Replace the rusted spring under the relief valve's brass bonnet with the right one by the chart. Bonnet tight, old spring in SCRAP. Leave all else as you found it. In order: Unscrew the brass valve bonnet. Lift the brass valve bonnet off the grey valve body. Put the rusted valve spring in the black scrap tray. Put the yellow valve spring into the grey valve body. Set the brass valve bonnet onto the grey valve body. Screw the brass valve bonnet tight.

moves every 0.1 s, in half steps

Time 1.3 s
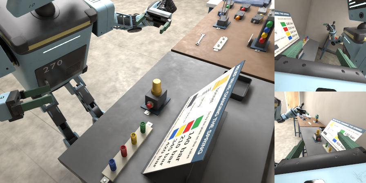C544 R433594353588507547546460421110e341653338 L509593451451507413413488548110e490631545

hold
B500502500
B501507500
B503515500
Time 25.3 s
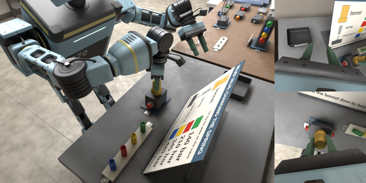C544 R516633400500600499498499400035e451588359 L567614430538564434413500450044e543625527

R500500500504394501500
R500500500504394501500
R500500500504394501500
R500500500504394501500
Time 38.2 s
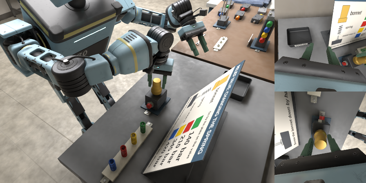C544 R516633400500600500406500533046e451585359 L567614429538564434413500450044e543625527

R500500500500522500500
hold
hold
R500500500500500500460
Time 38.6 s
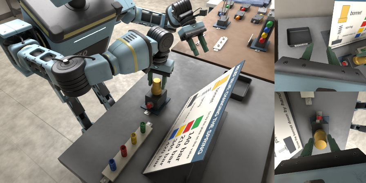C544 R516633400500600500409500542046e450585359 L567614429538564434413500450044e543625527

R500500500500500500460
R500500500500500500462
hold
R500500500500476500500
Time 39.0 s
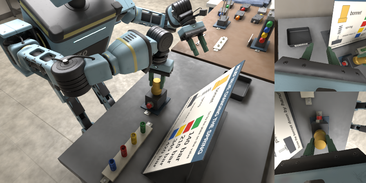C544 R516633400501600500409501542035e450585359 L567614429538564434413500450044e543625527

R500500500500434500500
R500500500502404500500
R500500500502396500500
R500500500502394500500
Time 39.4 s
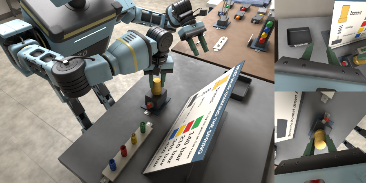C544 R516633400501600500402501483035e450586359 L567614429538564434413500450044e543625527

R500500500502394500500
R500500500502394500500
R500500500502396500500
R500500500502396500500
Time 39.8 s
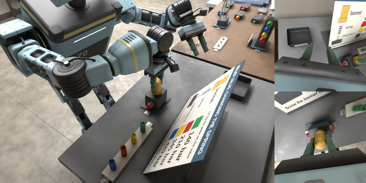C544 R516633400500600500443500418035e451587359 L567614430538564434413500450044e543625527

R500500500502394500500
R500500500502394500500
R500500500502394498500
R500500500504394499500
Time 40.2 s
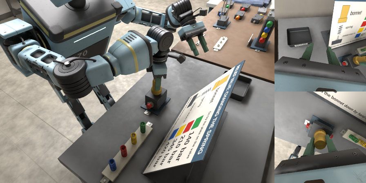C544 R516632400500600499518499402035e451588359 L567614430538564434413500450044e543625527

R500500500504394501500
R500500500504394501500
R500500500504394501500
R500500500504394501500
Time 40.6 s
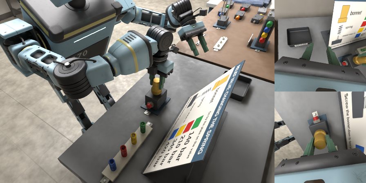C544 R516632400501600499582499443035e451588359 L567614430538564434413500450044e543625527

R500500500504396501500
R500498500504394503500
R500498500504394503500
R500498500504394503500e502494502
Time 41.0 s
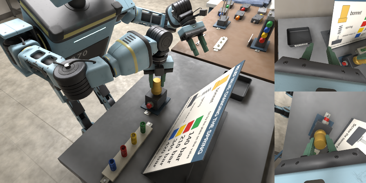C544 R516632400501600499598499518035e451589359 L567614429538564434413500450044e543625527

R500498500502394502500
R500498498502394502500
R500498498502394502500
R500498498502394500500
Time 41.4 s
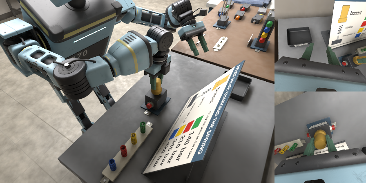C544 R516632400500600500556500583035e451588359 L567614430538564434413500450044e543625527

R500498500502396500500
R500498500502394500500
R502498500502394500500
R502496500502418500500
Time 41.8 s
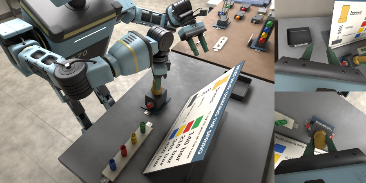C544 R516632400500600500481500598035e451589359 L567614429538564434413500450044e543625527

R500492500500460498500
R500490500
hold
hold
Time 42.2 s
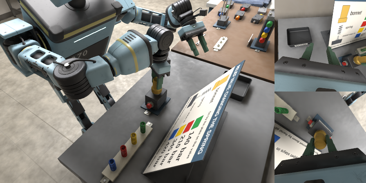C544 R516631400500600500464500593035e451588359 L567614429538564434413500450044e543625527

hold
R500490500
R500480500 L498500500
R500462500 L485504493
R500442500 L468508486502502500500
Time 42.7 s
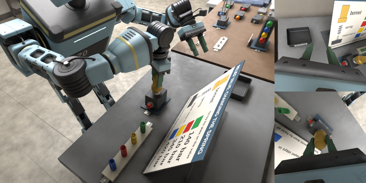C544 R516627400500600500464500593035e451586359 L566614429538564434413500450044e543625527

R499426496499504496500 L444510473504504501500
R496420487497510493500 L425514465504504501500
R487426465496518487500 L416518461504504503500
R479436443495522483500e447442459 L416518461506504503500
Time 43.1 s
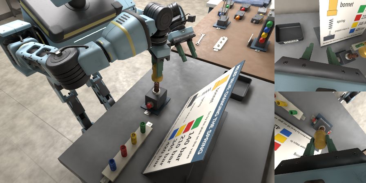C544 R515611396506600498471504596035e448578358 L552617422536566434412500452044e544628518

R470454425493524482500e431450446 L414518459506506501500
R464466415493524484500 L414518459504506501500
R460476411495522485500 L414520459504504503500
R460470411495522485500 L414516459504504503500e504490429
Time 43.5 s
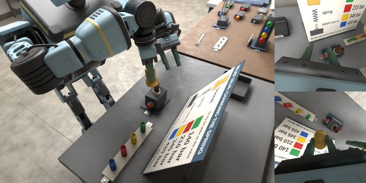C544 R508603379518598491489511599035e433571346 L534622413533569435411500455044e543632502

R458472410495522485500 L414518461506506503500e512468439
R460472411493524484500 L421516464506506501500e510464441
R461472409493524484500 L438514472e506468450
R461474409493522484500 L457510481502502502500e506474469
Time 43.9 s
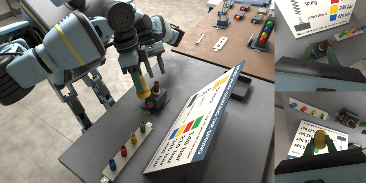C544 R500598361526595484506515599035e418570337 L518625406530571437409501458044e545625489

R460474411493522482500 L477504491502502502500e503484484
R460472413493522482500 Le501494496
R460472411495522485500
R462474415495522485500
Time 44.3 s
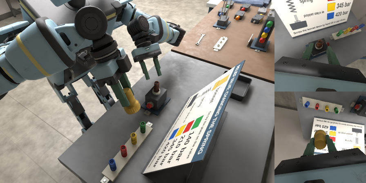C544 R491592339535590474526517595035e403571332 L514626404529572437409500459044e545623487

R470478433494518489500
R480484455495512493500
R490492478
hold
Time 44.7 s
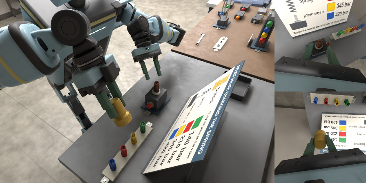C544 R486588329538587468536518592035e396572331 L514626404529572437409500459044e545623487

hold
R500498502500500498500
hold
hold
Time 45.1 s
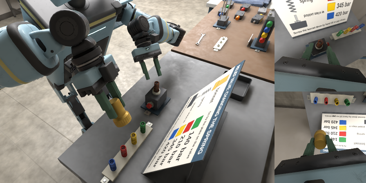C544 R486588329539587468536517592035e395572330 L514626404529572437409500459044e545623487

L501506496
L504512491
L507518483
L510522478
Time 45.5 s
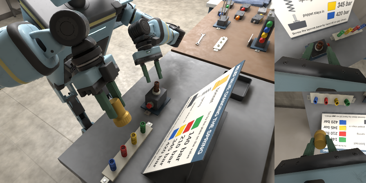C544 R486588329539587468536517592035e395572330 L515628402529572437409500459044e545624487

L510526478
L510524478
L509520483
L506514489
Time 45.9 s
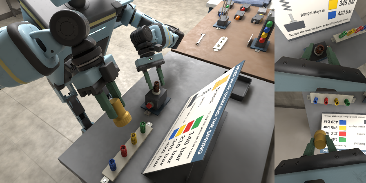C544 R486588329539587468536517592035e395572330 L518634397529572437409500459044e544627487

L503506494
hold
hold
L500500500500500500460
L500500500500500500460
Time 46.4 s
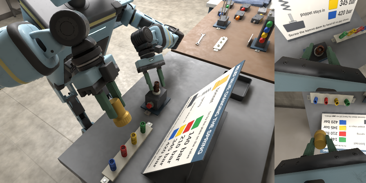C544 R486588329539587468536517592035e395572330 L518634397529572437409500459038e543627487

L500500500500500500461
hold
hold
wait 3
L500492502
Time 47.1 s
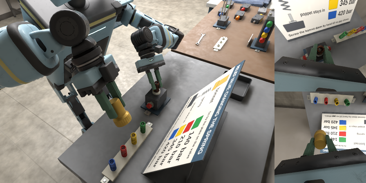C544 R486588329539587468536517592035e395572330 L518634397529572437409500459019e543627487

L500484500
L500470500
L502460500
L502450500500498500500
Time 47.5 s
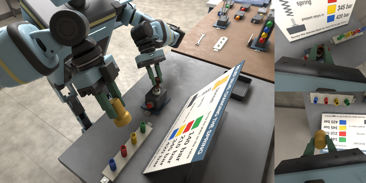C544 R486588329539587468536517592035e395572330 L518627397529572437409500459019e544624485

L507444503500494500500
L528450514498488500500e516456501
L555460523498482498500e527448530
R502498502 L581480534500480498500e524464556
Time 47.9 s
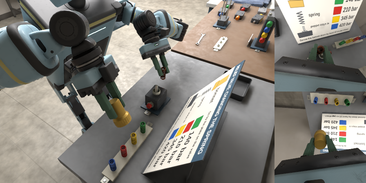C544 R486589329539587468536517592035e395573330 L526617400536571440414501450019e548615485

L596498543500480500500e516488572
L601510546498478500500e511500580
L601514546498478500500
L601514544498480498500
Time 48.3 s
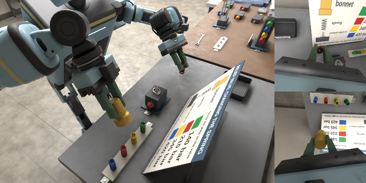C544 R486588329539587468536517592035e395572330 L548619410545571445422500437019e550614502

L599520544500480498500
L599522546498480498500
L599526546498478498500
L597530545498478500500
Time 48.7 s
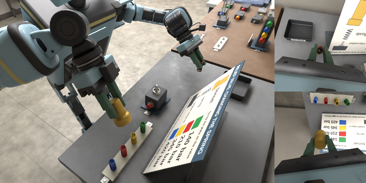C544 R486589329539587468536517592035e395572330 L570624420553570452433500426019e549615515

L596532543498478500500
L596534543500478498500
L590534542500480498500e494498529
L571526534498484498500e496496522
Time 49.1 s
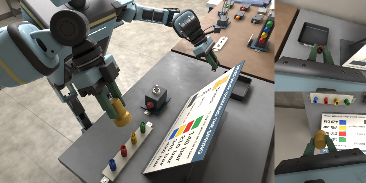C544 R486588329539587468536517592035e395572330 L589631429560569461445500416019e548615523

L548518524498488500500
L522508512500494500500
L506500503
L500500500
hold
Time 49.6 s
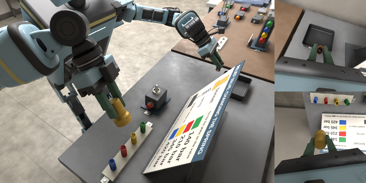C544 R486589329539587468536517592035e395572330 L594633431562569463449500414019e548615525

L502500498
L514504492
L527508485
L548518475
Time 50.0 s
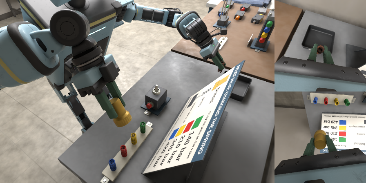C544 R486588329539587468536517592035e395572330 L597634430562569463449500414019e548616522

L561528467
L557546470
L541558477
L522560490
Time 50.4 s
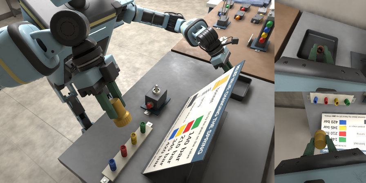C544 R486589329539587468536517592035e395572330 L609643424562569463449500414019e548619514

L507556497
L500538500
L498522500
L500508500
